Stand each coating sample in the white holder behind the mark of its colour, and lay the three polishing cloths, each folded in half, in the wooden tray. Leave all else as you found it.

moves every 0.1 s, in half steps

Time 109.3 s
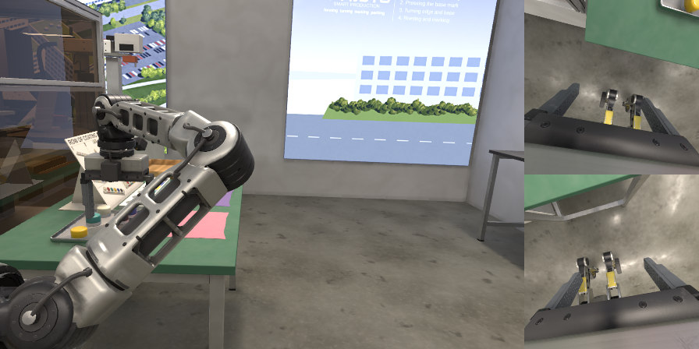C513 R431572428500600500600500502110e487529385 L334583452500600500600500502110e285540400

hold
B501500498
B503500494
B505500488
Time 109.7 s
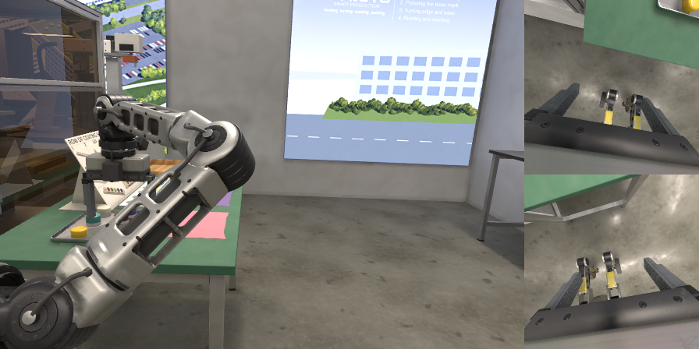C513 R432572429500600500600500501110e488529384 L335582453500600500600500501110e286540401

B508500481
B511500474
L501500502 B513500469
B515499463
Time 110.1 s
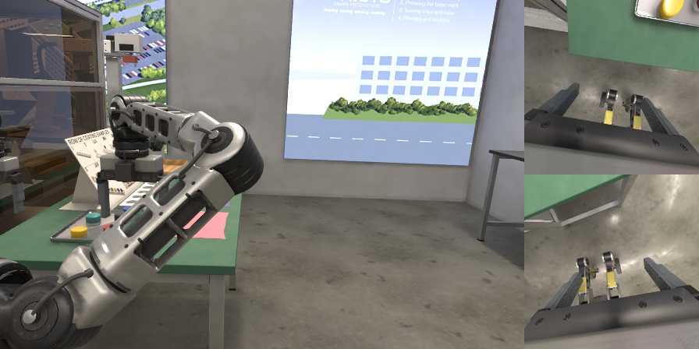C513 R439572429500600500600500493110e491529381 L345582462500600500600500493110e291540412

R502500499 B518499458
L503500501 B521499452
B523499447
B524499442
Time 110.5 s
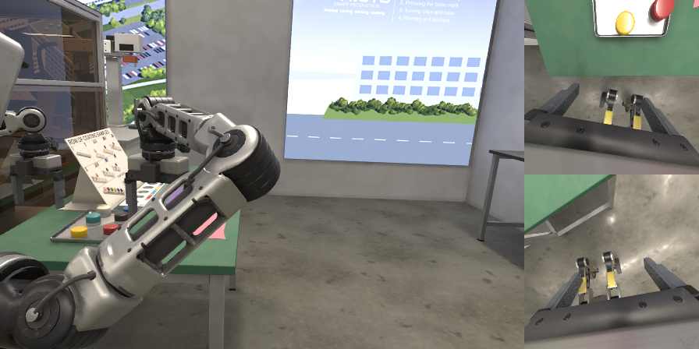C513 R453572429500600500597500478110e496529374 L365582476500600500597500478110e303540434

B526498438
B528498434
B529498430
B530498427
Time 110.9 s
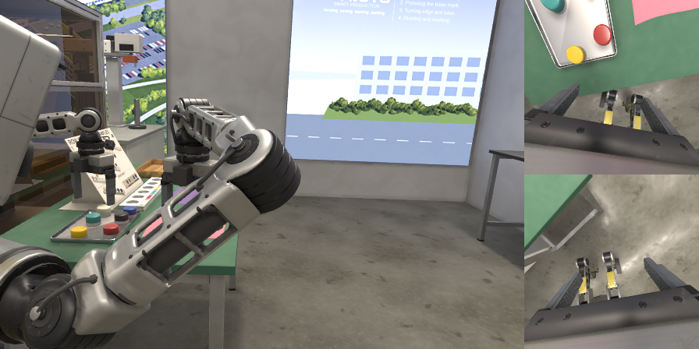C513 R471572425500600500591500458110e502529363 L394582490500600500591500458110e325540461

L502500499 B532498424
R502500499 B533498421
B534498419
B535497418
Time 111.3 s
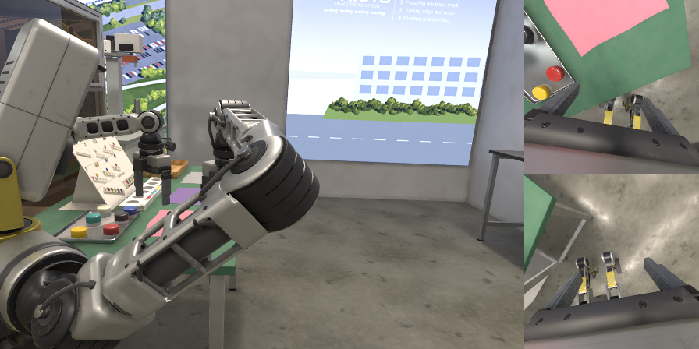C513 R491572416500600500578500437110e505529348 L432582497500600500578500437110e357540486

B535497417
B535497416
B535497416
B535497417
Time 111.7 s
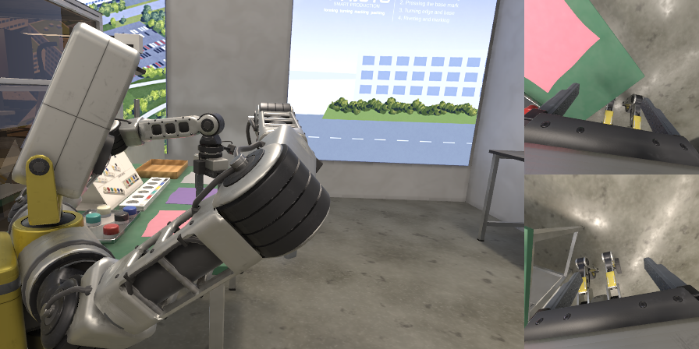C513 R509572401500600500559500419110e505529332 L473583495500600500559500419110e397540503

B535498417
B535498418
B534498420
B532497423
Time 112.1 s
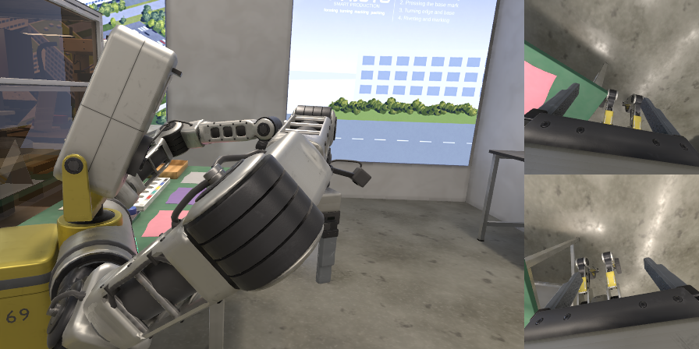C513 R521572386500600500540500408110e502529318 L506583485500600500540500408110e439540510

B531497425
B530498428
B529499432
L498500501 B527499436
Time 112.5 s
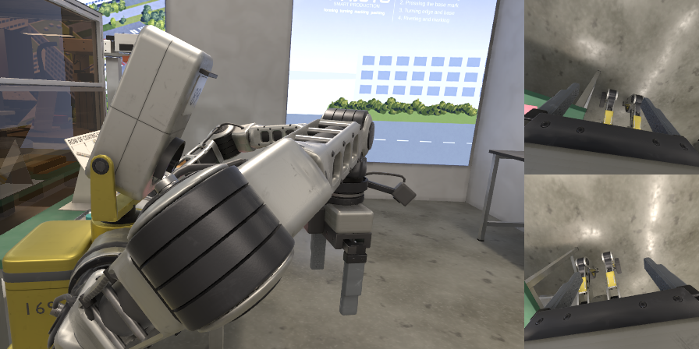C513 R530572366500600500516500401110e495529305 L540583466500600500516500401110e477540507

B525499440
B524499444
B522499449
B519499454
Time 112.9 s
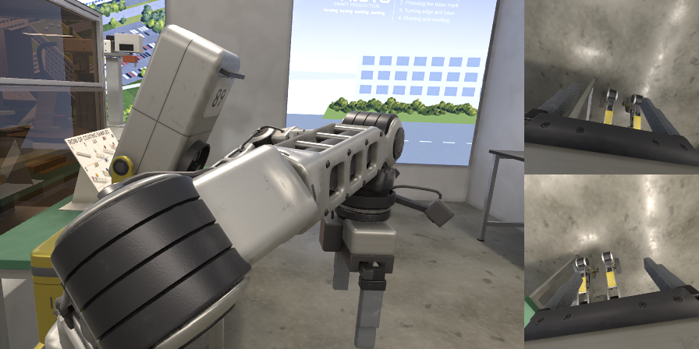C513 R533572351500600500500500400110e488529297 L559583448500600500500500400110e505540499

B516499460
R499500503 B514499466
L499500503 B512500472
B510500477
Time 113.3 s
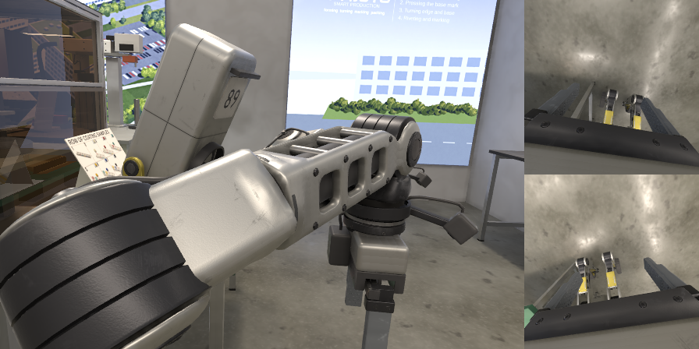C513 R533572343500600500491500400110e483529293 L568583437500600500491500400110e522540491

B507500483
B504500490
hold
hold
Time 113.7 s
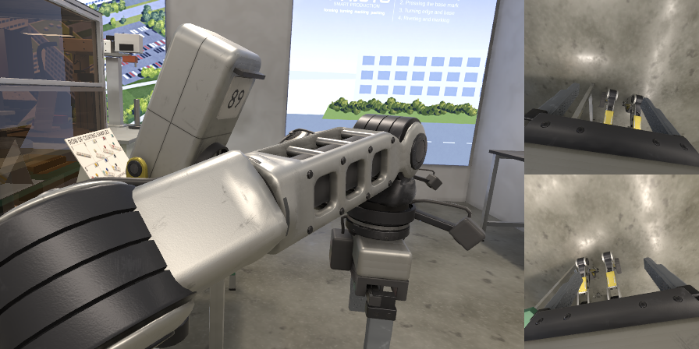C513 R533572341500600500487500401110e482529292 L571583434500600500487500401110e527540489

hold
hold
hold
B502500503
B506500508
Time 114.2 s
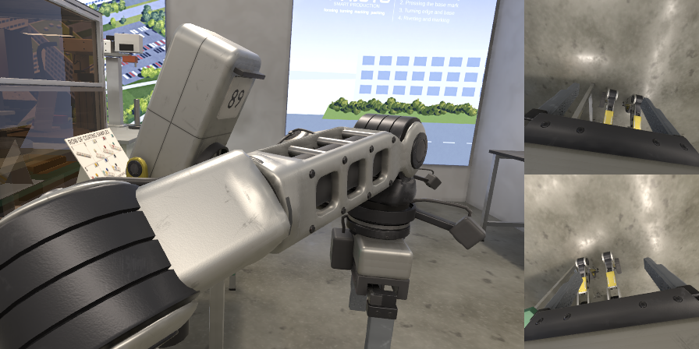C513 R534572341500600500488500401110e482529292 L572582434500600500488500401110e527540489

B511500513
B515500519
B519501524
R501500502 B523501530
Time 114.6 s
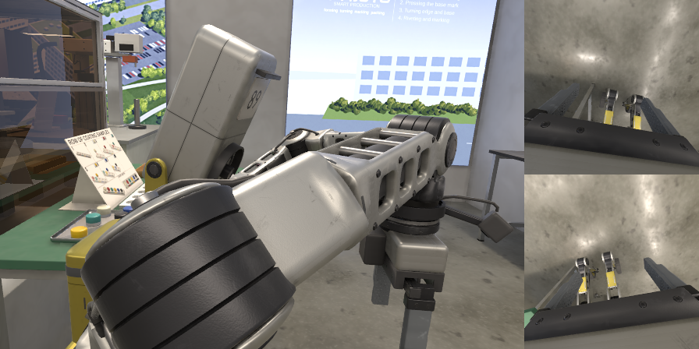C513 R545572346500600500494500400110e494529293 L576582441500600500494500400110e528540493

L501500502 B527501535
B531501540
B535501544
B539501549
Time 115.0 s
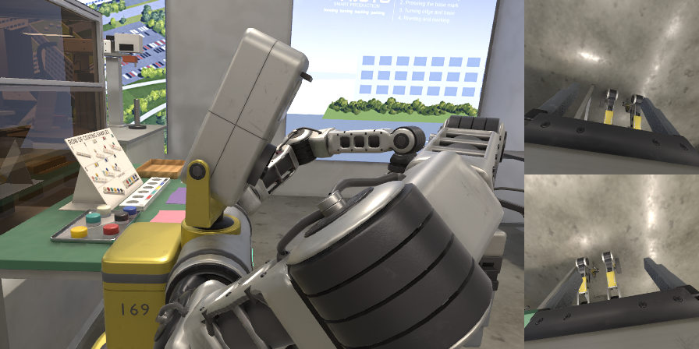C513 R565572357500600500507500400110e520529298 L585582456500600500507500400110e530540500

L500502500 B542502554
B545503558
L499500503 B548503561
R501500502 B551503565
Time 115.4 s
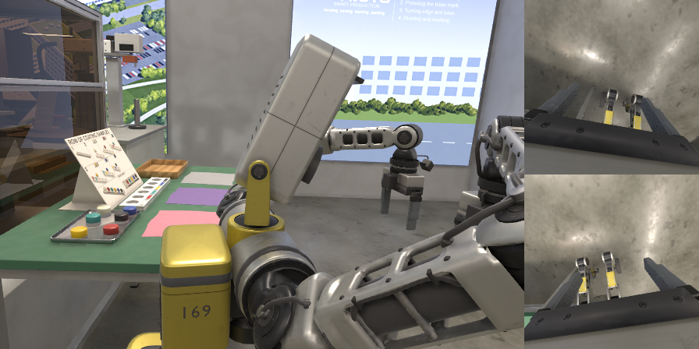C513 R592572378500600500525500403110e557529311 L593582478500600500525500403110e531540512

B553503569
B556504572
B558504575
B560504577
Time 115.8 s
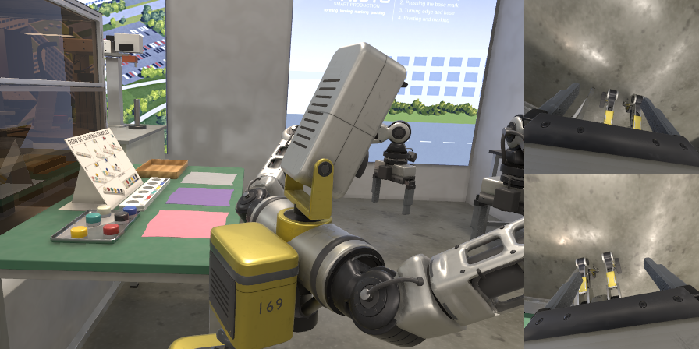C513 R619572409500600500546500411110e599529336 L597582507500600500546500411110e529540526

B561505579
B563505581
B564505583
B565505584
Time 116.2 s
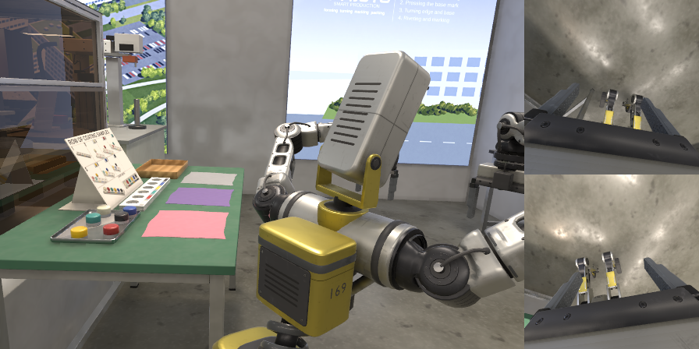C513 R639572450500600500567500425110e638529374 L594582540500600500567500425110e524540541

B566505584
B566505585
B565505585
B565505584
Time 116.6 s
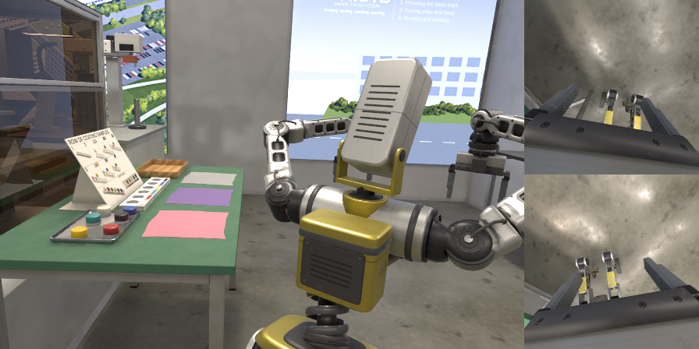C513 R649572497500600500584500445110e668529423 L582582572500600500584500445110e514540554

L497500499 B565505583
B564505583
B563505581
L500500500 B562504579
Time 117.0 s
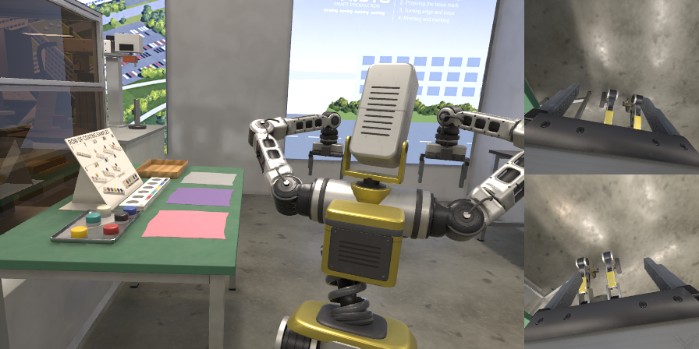C513 R647572543500600500595500468110e684529477 L563582599500600500595500468110e501540565

B560504577
B558504575
B556504572
B553503569
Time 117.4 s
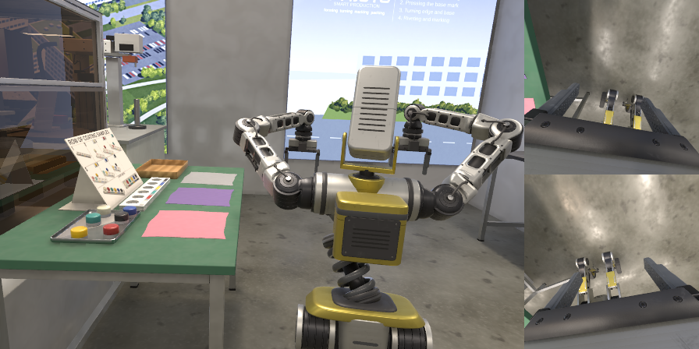C513 R637572579500600500599500488110e686529528 L544583616500600500599500488110e488540572

B550503565
B548503562
B545503558
B542502553
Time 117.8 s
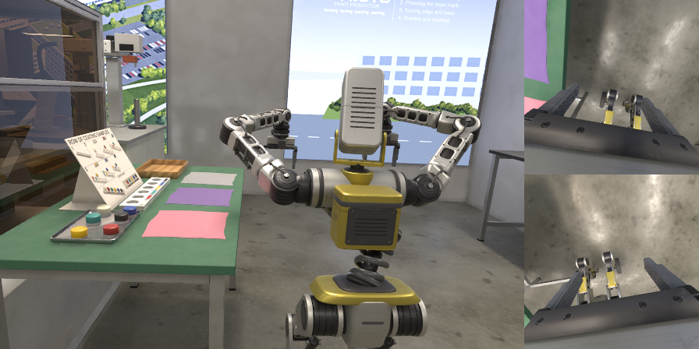C513 R618572614500600500600500509110e679529569 L520583630500600500600500509110e476540575

B538501549
R502500499 B534501545
B531501540
L500500500 B527501534
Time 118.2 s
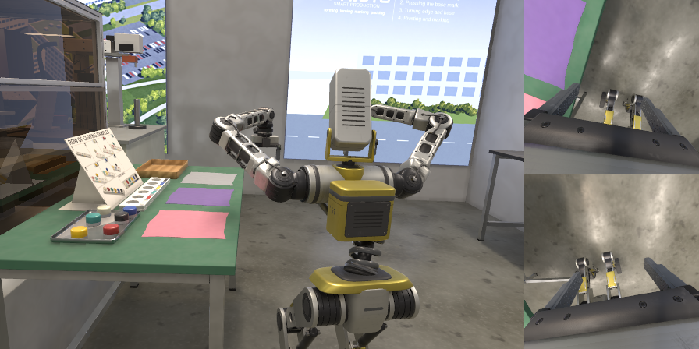C513 R604572633500600500598500522110e669529598 L503583636500600500598500522110e468540575

L501500502 B523501529
B519500524
B514500519
B510500513
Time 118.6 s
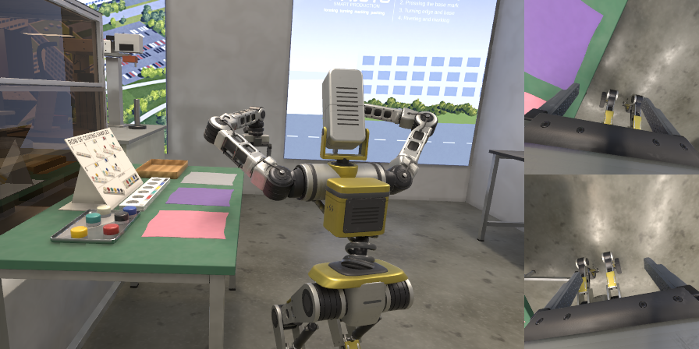C513 R596572641500600500596500528110e662529614 L496583639500600500596500528110e463540575

L502498499 B506500508
R502500499
hold
hold
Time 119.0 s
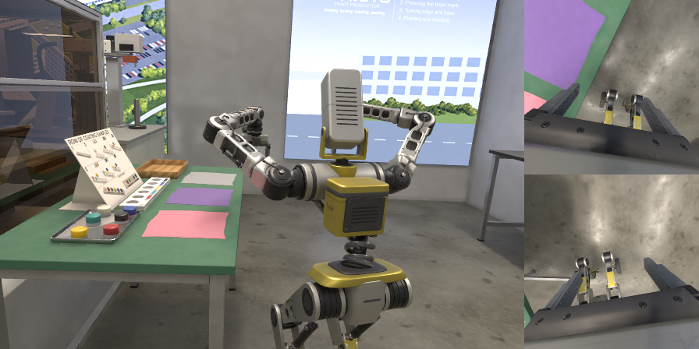C513 R594572643500600500596500529110e660529616 L494582639500600500596500529110e462540575

hold
hold
B503500504
B511500514
B521501527
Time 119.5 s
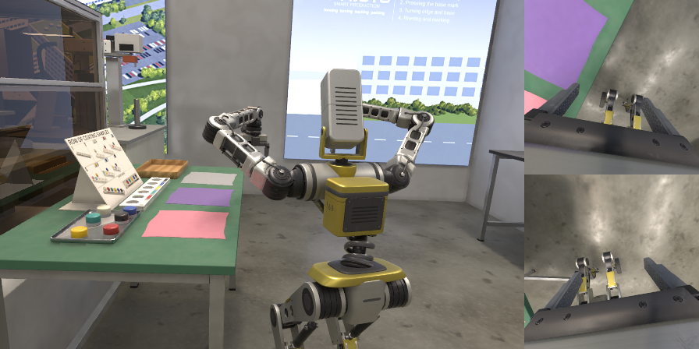C513 R593572643500600500595500530110e659529619 L493582639500600500595500530110e461540575

B531501540
R497500502 L497502499 B539502551
B546502560
B551503566
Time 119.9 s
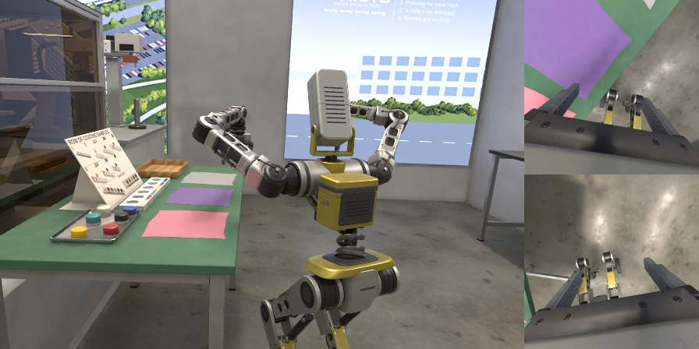C513 R571572662500600500589500545110e640529646 L473582641500600500589500545110e451540573

L498500501 B555503571
B557504574
B557504575
R499500498 L499500498 B555504572
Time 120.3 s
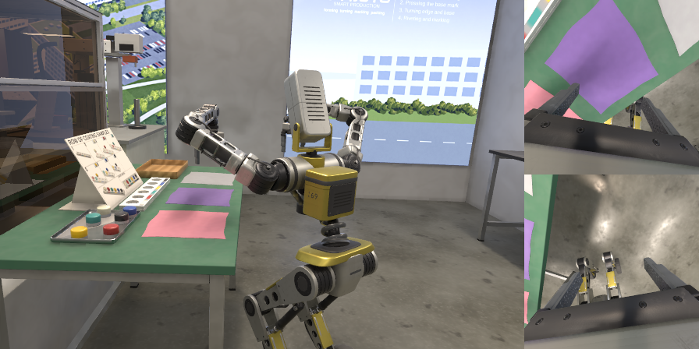C513 R535572681500600500577500564110e606529682 L443582639500600500577500564110e438540568

B551504568
B546503561
B540502553
B533501543
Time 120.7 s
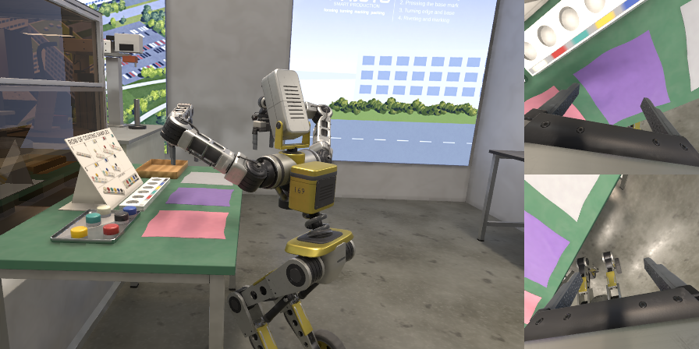C513 R504572690500600500565500576110e571529704 L422582632500600500565500576110e428540561

L503500501 B524501531
R503500501 B514500518
L503498501
L502498503
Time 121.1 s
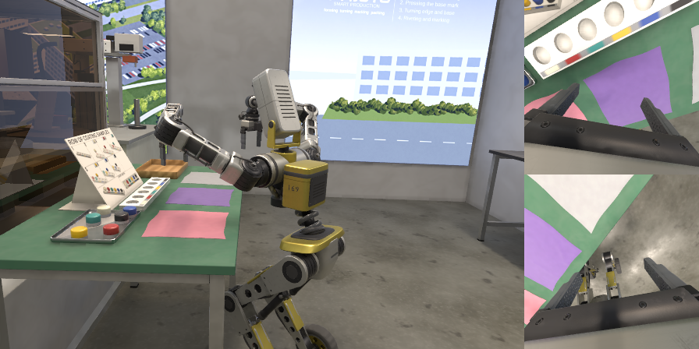C513 R490572692500600500559500581110e559529711 L412583629500600500559500581110e425540559

hold
R500500500
hold
hold
L497502495
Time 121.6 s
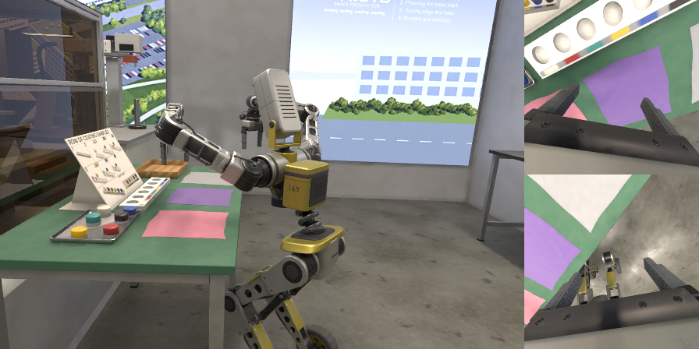C513 R491572692500600500559500581110e559529711 L413582629500600500559500581110e425540559

L493504488500498500495
L480508470501496502500
L465514451502494503490
L454518432503494505500
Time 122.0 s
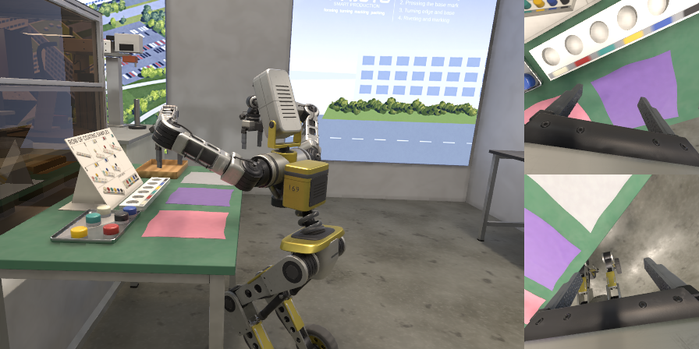C513 R490572692500600500559500581110e559529711 L407585621498600501556500583099e424543553

L447522420502492508494e504524430
L443522418502490508500e507526430
L443522418501490506493e509530434
L442524416501492506500e510532440
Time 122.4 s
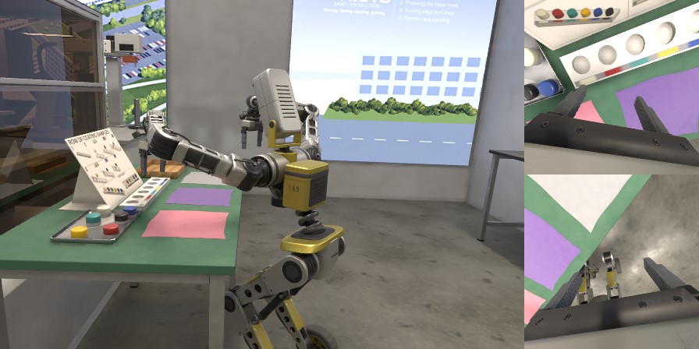C513 R490572692500600500559500581110e559529711 L394590602493600503550501587086e426549538

L442524416501492506494e514534442
L444524417503490505500e514534447
L443522418504490507494e516534450
L443522418502492508500e514532458
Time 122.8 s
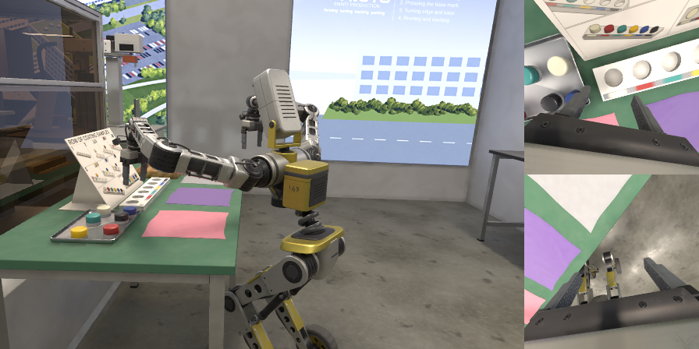C513 R490572692500600500559500581110e559529711 L382595584488599505544501590074e429557526

L443524418501492506493e517530462
L444524417503490505500e517526466
L446522418504490507496
L449518428502492508500
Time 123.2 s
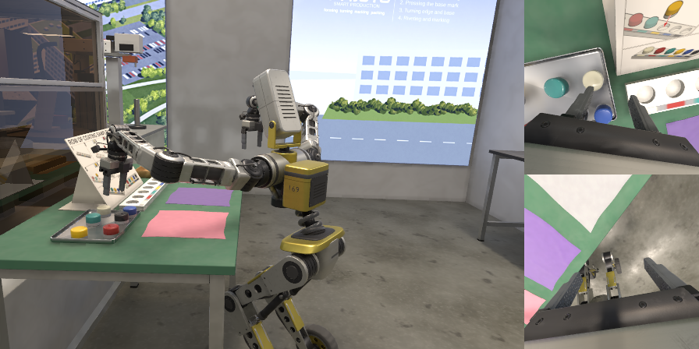C513 R490572692500600500559500581110e559529711 L370600566483598507538500593063e432563518

L459516441500494504500
L475510463501496502500
L488506484501498502500
L496502493
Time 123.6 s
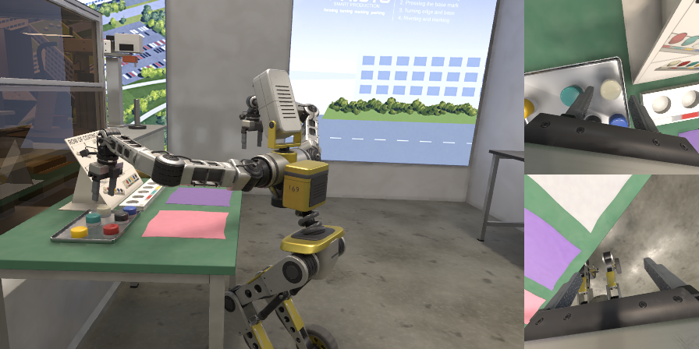C513 R490572692500600500559500581110e559529711 L365602559482598507536500593063e433565516

L499500498
hold
hold
hold
L500504500
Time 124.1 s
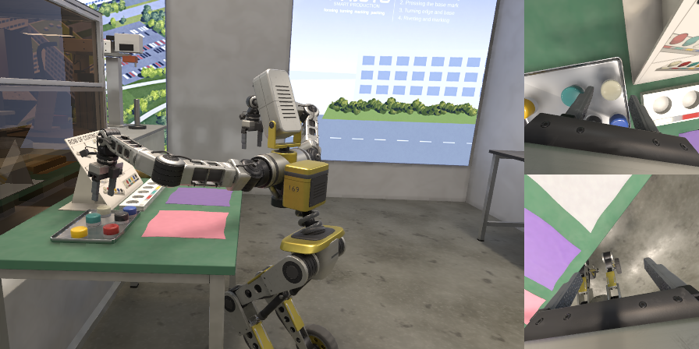C513 R490572692500600500559500581110e559529711 L365602559481598507536500593063e433565516

L501512502
L501526502
L501538502
L501544502
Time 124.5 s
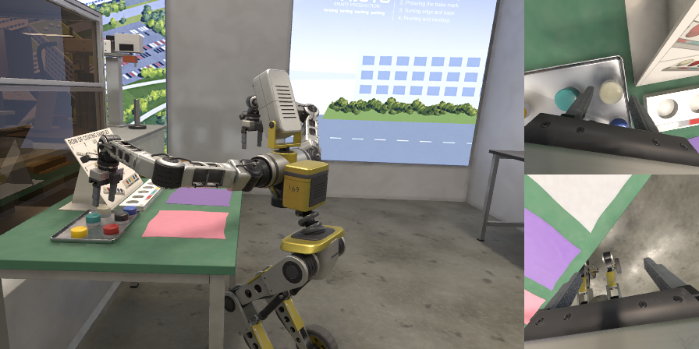C513 R490572692500600500559500581110e559529711 L365607559481598507536500593063e434567515

L501542502
L500530500
L499514498
L500504500
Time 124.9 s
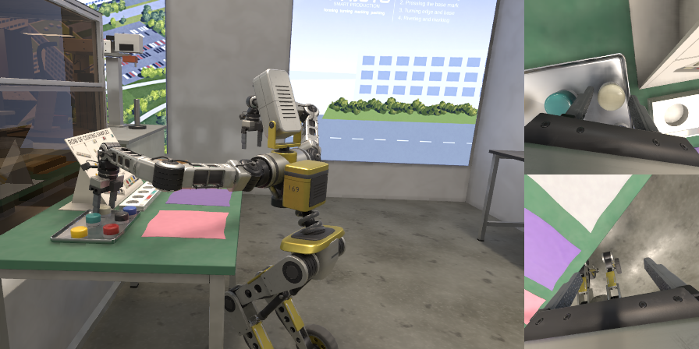C513 R490572692500600500559500581110e559529711 L365614559481598507536500593063e434569515

hold
hold
L500500500500500500460
L500500500500500500460
L500500500500500500460
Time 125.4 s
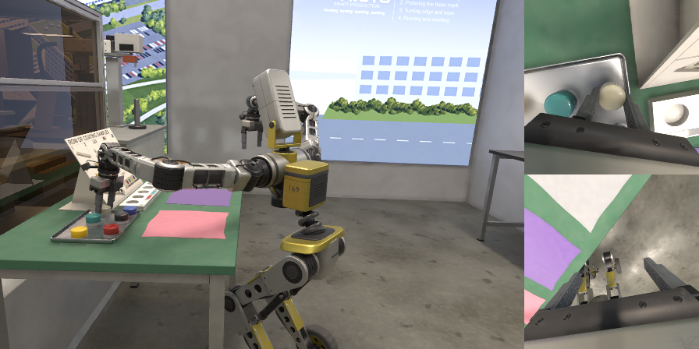C513 R490572692500600500559500581110e559529711 L365614559481598507536500593044e434569515

L500500500500500500490
L500500500500500500490
L500496500500500500490
L500488500
L499466503
L500446504
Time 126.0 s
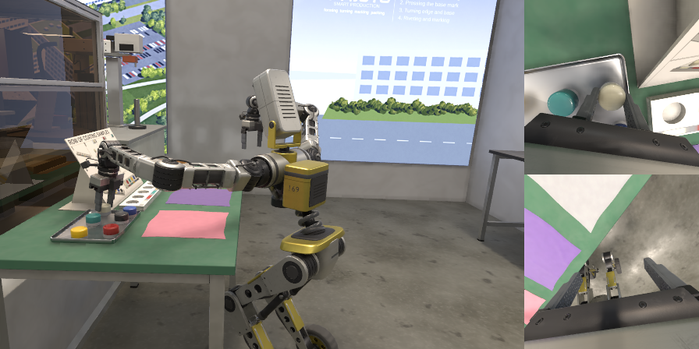C513 R490572692500600500559500581110e559529711 L365611559481598507536500593043e434568515

L506438510500496500500e496476509
L513440525500494500500
L526458550500488500500
L537480571500482500500
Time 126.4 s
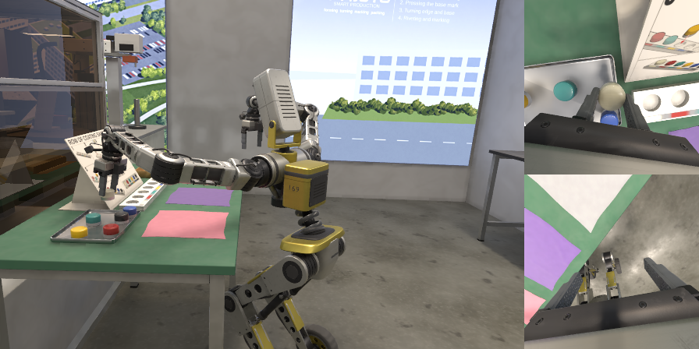C513 R490572692500600500559500581110e559529711 L368599565481598506531500595043e433563518

L540492585500480500500
L543500589500480500500e483474534
L540512577500482500500e485478530
L532522560502484499500e486488527
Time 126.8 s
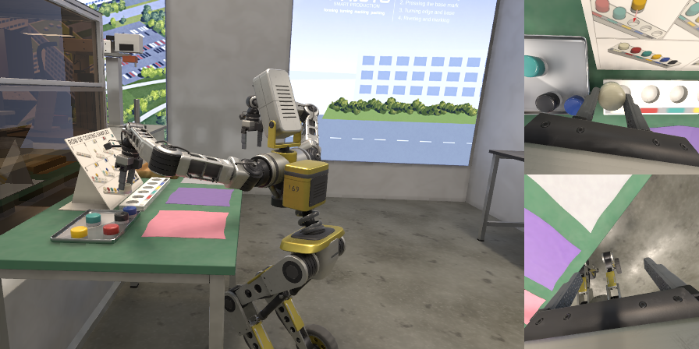C513 R490572692500600500559500581110e559529711 L377599584480598503516501599043e429559524

L517534536502490499500e492500514
L507538515
L502526503
L500512500
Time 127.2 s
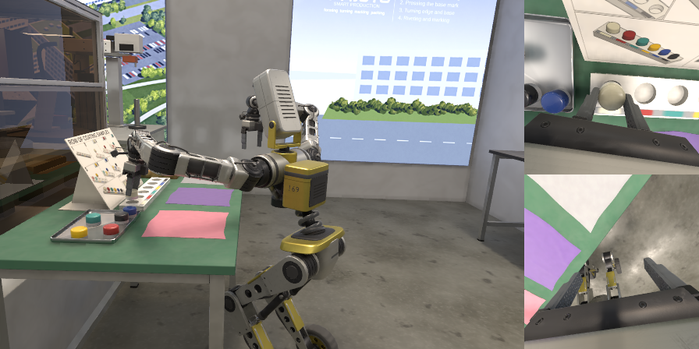C513 R490572692500600500559500581110e559529711 L379606588480598502512500599043e428559526

L500504500
hold
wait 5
L501500502
L501502502
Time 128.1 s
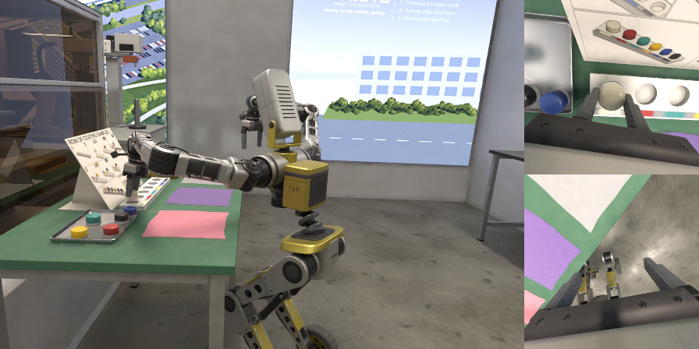C513 R490572692500600500559500581110e559529711 L379607589480598503512500599043e428560526

L501510502
L501516502
L501520502
L500520500
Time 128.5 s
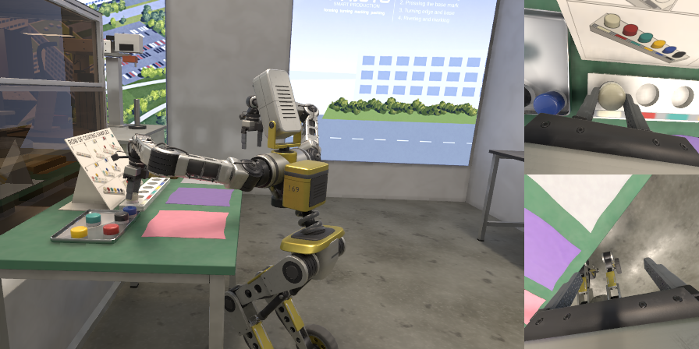C513 R490572692500600500559500581110e559529711 L380610589480598502512500599043e428561526

L500514500
L502508499
hold
L500500500500500500515
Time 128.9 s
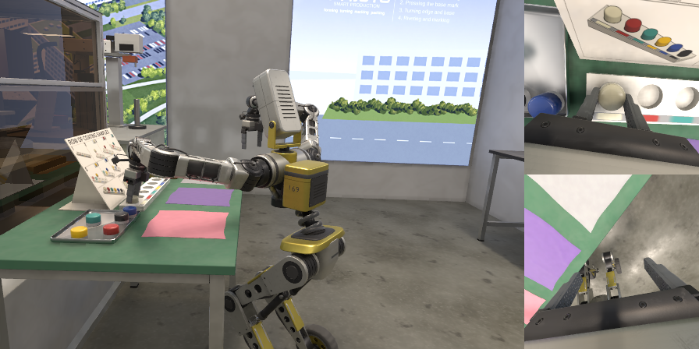C513 R490572692500600500559500581110e559529711 L380612589480598502512500599043e428561526

hold
hold
hold
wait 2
L500496500
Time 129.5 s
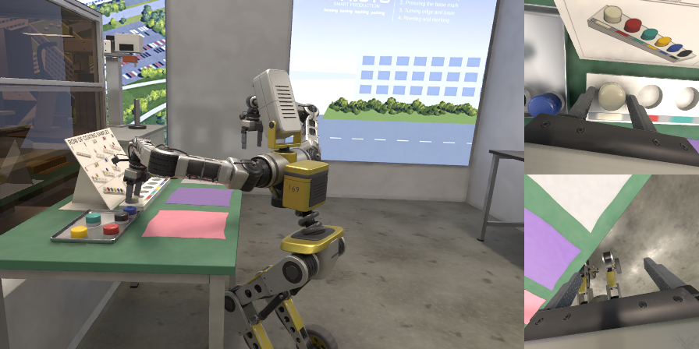C513 R490572692500600500559500581110e559529711 L380612589480598502512500599058e428561526

L500488500
L501470497500498500500
L501454490
L502452473500494500500
